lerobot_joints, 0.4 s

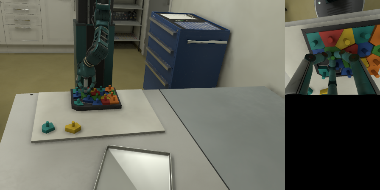R joints 17 -8 82 -36 -94 -59, 246 -120 60, -1 -2 -100, 69 73 -2, 9, tips 0 -13 152, 12 7 152, -12 7 152. Torso joints 826. Base. Camera 1451 -353 691, -81 37 -46, 37 92 10
{"j1.pos": 16.7, "j2.pos": -8.2, "j3.pos": 81.6, "j4.pos": -36.2, "j5.pos": -93.6, "j6.pos": -59.1, "grip.pos": 6, "thumb_x.pos": 0.0, "thumb_y.pos": -12.6, "thumb_z.pos": 152.0, "index_x.pos": 11.5, "index_y.pos": 6.6, "index_z.pos": 151.8, "middle_x.pos": -11.5, "middle_y.pos": 6.6, "middle_z.pos": 152.1, "t1.pos": 826.2, "forward.pos": 0.0, "left.pos": 0.0, "turn_left.pos": 0.0}

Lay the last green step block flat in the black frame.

{"j1.pos": 16.7, "j2.pos": -8.2, "j3.pos": 81.3, "j4.pos": -36.2, "j5.pos": -93.4, "j6.pos": -59.0, "grip.pos": 10, "thumb_x.pos": 0.0, "thumb_y.pos": -15.5, "thumb_z.pos": 152.1, "index_x.pos": 13.5, "index_y.pos": 7.6, "index_z.pos": 151.8, "middle_x.pos": -13.5, "middle_y.pos": 7.6, "middle_z.pos": 152.1, "t1.pos": 826.0, "forward.pos": 0.0, "left.pos": 0.0, "turn_left.pos": 0.0}
